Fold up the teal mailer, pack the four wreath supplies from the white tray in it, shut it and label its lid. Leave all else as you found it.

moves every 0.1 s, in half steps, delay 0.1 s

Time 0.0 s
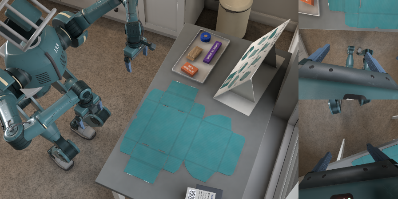C556 R414856466500600500560500580110e354812421 L466838528500600501441500419110e453795601

hold
R500496500 L500496500
R500488500e500488500 L500488500e500488500
R500476500e500476500 L500476500e500476500
R500466500e500466500 L500466500e500466500
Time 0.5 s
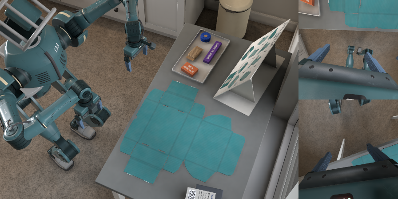C556 R414852466500600500560500580110e354809421 L466834528500600501441500419110e453793601

R500458500e500460500 L500458500e500460500
R500448500e500452500 L500448500e499454499
R500452500e500454500 L500452500e500456500
R500456500e500456500 L500456500e500456500
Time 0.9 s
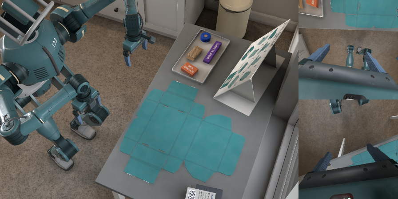C556 R414842466500600500560500580110e354800421 L466825528500600500441500419110e453783601

R500458500e500458500 L500458500e500456500
R500458500e500458500 L500458500e500458500
R500458500e500458500 L500458500e500458500
R500458500e500458500 L500458500e500458500
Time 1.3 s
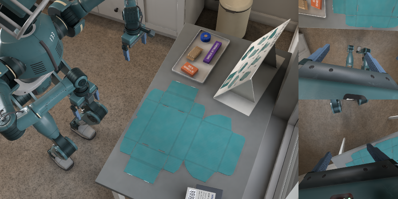C556 R414833466500600500560500580110e354790421 L466815528500600501441500419110e453774601

R500458500e500458500 L500458500e500458500
R500460500e500458500 L500458500e500458500
R500460500e500458500 L500460500e500458500
R500458500e500458500 L500458500e500458500
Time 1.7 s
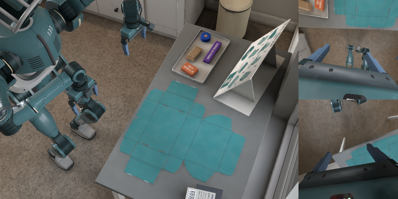C556 R414823466500600500560500580110e354781421 L466805528500600501441500419110e453765601

R500458500e500458500 L500458500e500458500
R500460500e500460500 L500460500e500460500
R500462500e500462500 L500462500e500460500
R500462500e500462500 L500462500e500460500
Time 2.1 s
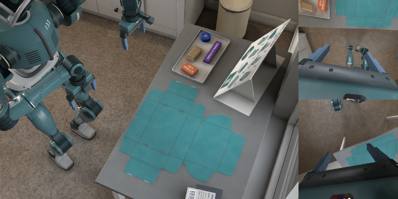C556 R414815466500600500560500580110e354772421 L466797528500600501441500419110e453756601

R500466500e500462500 L500466500e501462501
R500474500e499468499 L500476500e501468501
R500488500e500482500 L500488500e501482501
hold
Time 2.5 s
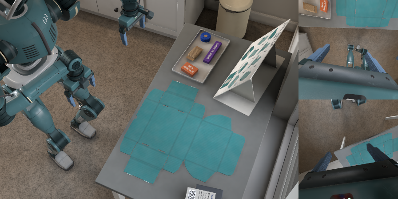C556 R414810466500600500560500580110e354766421 L466792528500600501441500419110e453749601

hold
hold
hold
hold
B503498505
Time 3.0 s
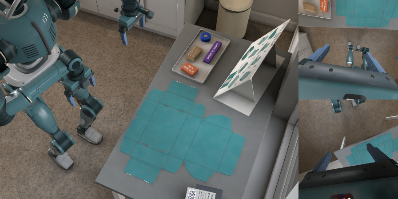C556 R414810466500600500560500580110e354766421 L466792529500600501441500419110e453749602

B511494518
B523489536
B533485551
B539483561
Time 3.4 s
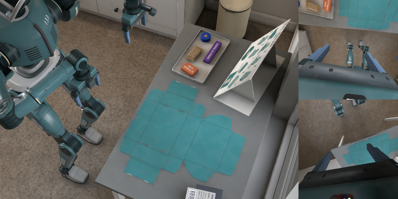C556 R425809465500600500552500585110e370766415 L471792532500600500449500414110e451749604

B541482565
B540482563
B535484556
B527488543
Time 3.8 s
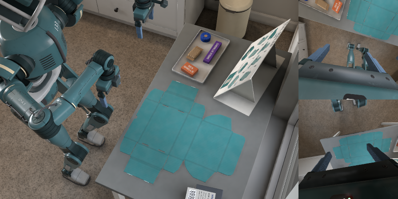C556 R450810466499600500534500594110e403766406 L482792541500600501468500405110e448749607

R499498501 B516493527
hold
hold
hold
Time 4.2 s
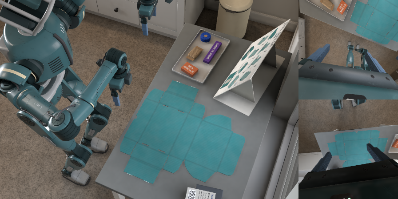C556 R453809467500600500531500595110e412766405 L482792543500600500470500404110e446749608

hold
hold
hold
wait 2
R500502503503502500500
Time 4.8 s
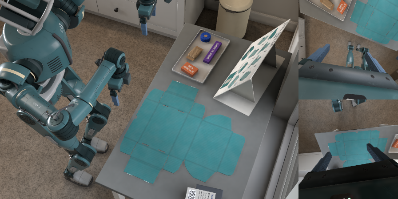C556 R453809467500600500531500595110e412766405 L482792543500600500470500404110e446749608

R497502511507506501500
R495504520513512504500e499500499
R495506531519520507500e499500499
R492504540526526511500e497508494
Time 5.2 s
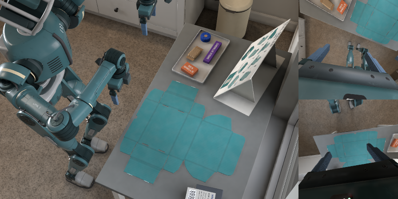C556 R453810471498600509540493592110e411766405 L482792543500600500470500404110e446749608

R492502548531532514500e496508493
R493498557537540516500e494508492
R494492564541546523500e494510492
R497484569546552530500e494512492
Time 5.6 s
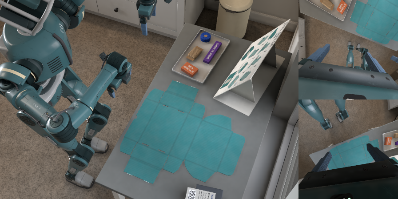C556 R451810483492593537566477572110e410768404 L482792543500600500470500404110e446749608

R504472571549560536500e493512490
R511460569553566543500e491514489
R523450563555572553500e488520483
R536442554558576561500e490516487
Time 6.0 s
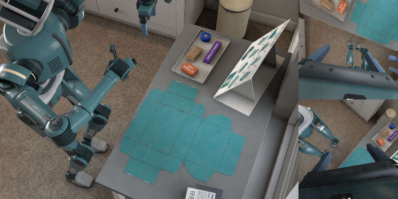C556 R453803497493572569594481530110e409771401 L482792543500600500470500404110e446749608

R553434540561578569500e487518485
R570434523564578578500e487522485
R585436501567578584500e487516488
R599446478567580589500e487516488
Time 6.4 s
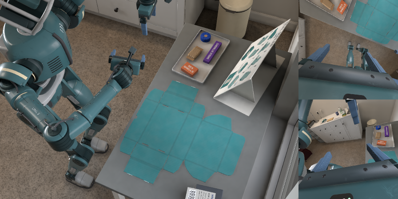C556 R469788503517529594585544471110e406774398 L482792543500600500470500404110e446750608

R611458454571578593500e484518485
R615476430575578595500e484518485
R613504409577578593500
R605524390580576590500
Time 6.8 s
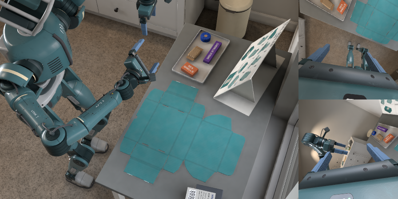C556 R493783489560506580515597482110e403778396 L483792543500600500470500404110e446749608

R592550375580576587500
R575570367580578585500e484516488
R554590363578578578500e486514489
R530602365572578569500e487512490
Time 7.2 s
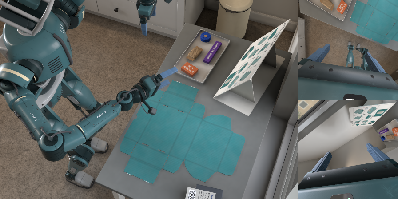C556 R508794464588514545466585540110e400781393 L483792543500600500470500404110e446749608

R507610371566578564500e489512492
R485610383562576560500e487512493
R468606395555572553500e486514492
R456600408548570546500e491508495
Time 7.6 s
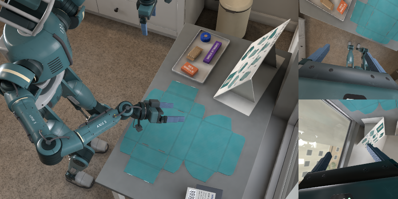C556 R508818437590544506476535590110e397784391 L483791543500600500470500404110e446748608

R447596422539566540500e491508495
R445578433532560536500e493506496
R441568446526552531500e494508497
R447556457520544525500e493504496
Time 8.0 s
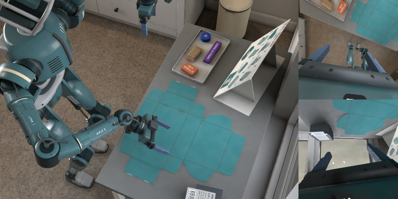C556 R495839419568571482521504598110e395786390 L482792543500600500470500404110e446749608

R456544468513536521500
R464530477509526517500
R474520486507518510500
R487510493504510504500
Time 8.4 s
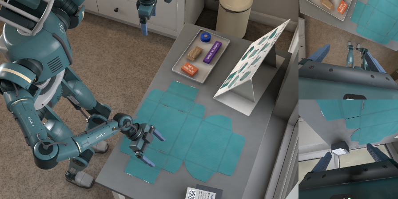C556 R487846414555580476540500592110e393787389 L483792543500600500470500404110e446749608

R496504499
hold
hold
R504516498499500501460 L526538481497502492460
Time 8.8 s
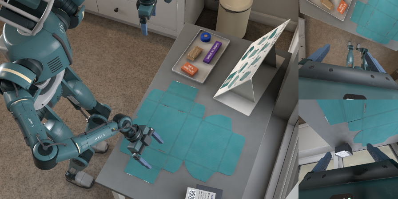C556 R486847414554581475543500590110e393787389 L482792543500600500470500404110e446749608

R508534497499500501460 L553574465494504483460
R513544495501500501460 L563590458493504482460
R510542496500500500460e510514507 L564588456491504480460e526526478
R508540497500500500460e511512508 L563588455491504480460e526526475
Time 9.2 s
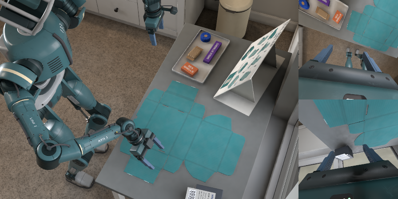C556 R488856413553581474543500590075e396791391 L496812534514599495467500405079e452755604

R510542496500500500460 L563588458491506480460e526530473
R510542496500500500460 L564588456492506479460
R510542496500498500460 L564588456491504478460
R507542496500500500460 L564586456490504479460
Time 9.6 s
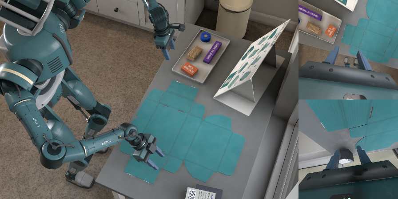C556 R490864412553581475543500591043e398795393 L508829526526596489464500407047e458762597

R508542497500500500460 L564586456490504479460
R508542497500500500466 L564586456492504479462e526542453
R506542497 L563588458492504479500e523542450
R506542497 L561586456490504479500
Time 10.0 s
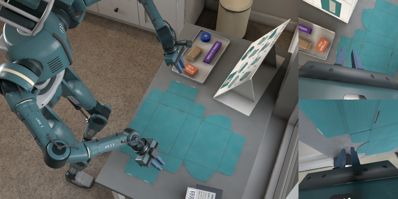C556 R492874411553581475543500590003e400800396 L523850516541589482461500408007e464772587

R506540497 L563586455490504479500
R503524500 L564586456492504479500
R500508500 L561588459494504480500
L545596471494504486500e503570436
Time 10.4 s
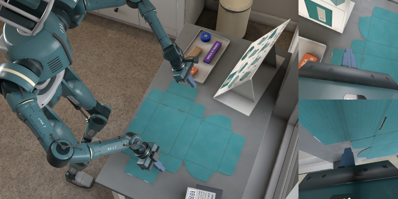C556 R492879411553581475543501590000e401803398 L536869507552582476458500409000e467786574

L527598484
L514562494
L504522498
hold
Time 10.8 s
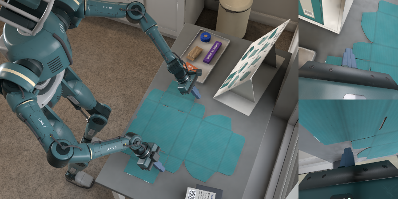C556 R492879411553581475543500590000e401803398 L538880506553581475457500410000e466796567

hold
R503514497 L501516499500498500500
R503528494 L501530499
R499530499e506510508 L499530499
